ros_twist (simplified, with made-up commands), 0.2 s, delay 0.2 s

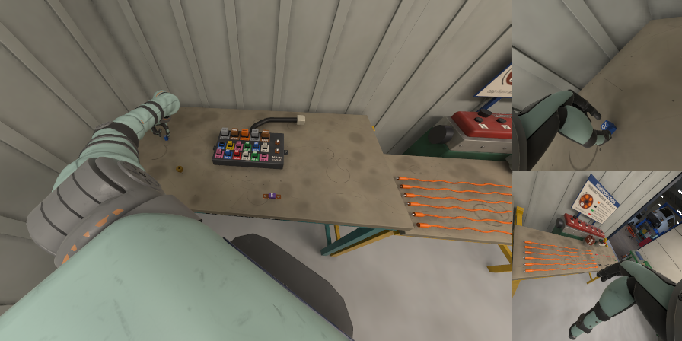R 356 -471 398, 0 0 -100, 91 -42 0, 81, tips 13 -10 103, 18 89 104, 3 90 105. L 294 746 34, 0 0 -100, 59 -81 0, 13, tips 12 -22 105, 13 -58 105, 6 -36 62. Base. Camera 65 43 599, 45 33 -83, 57 -82 -2

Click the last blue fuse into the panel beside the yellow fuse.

right_twist: {linear: {x: 0.000, y: 0.000, z: 0.000}, angular: {x: 0.00, y: 0.00, z: 0.00}}
right_gripper: {position: 0.081}
right_thumb: {thumb_x: 0.000, thumb_y: 0.000, thumb_z: 0.000}
right_index: {index_x: 0.000, index_y: 0.000, index_z: 0.000}
right_middle: {middle_x: 0.000, middle_y: 0.000, middle_z: 0.000}
left_twist: {linear: {x: -0.001, y: 0.001, z: -0.005}, angular: {x: 0.00, y: 0.00, z: 0.00}}
left_gripper: {position: 0.003}
left_thumb: {thumb_x: 0.000, thumb_y: -0.011, thumb_z: 0.000}
left_index: {index_x: 0.000, index_y: 0.014, index_z: 0.000}
left_middle: {middle_x: 0.000, middle_y: 0.000, middle_z: 0.000}
cmd_vel: {linear: {x: 0.000, y: 0.000}, angular: {z: 0.00}}
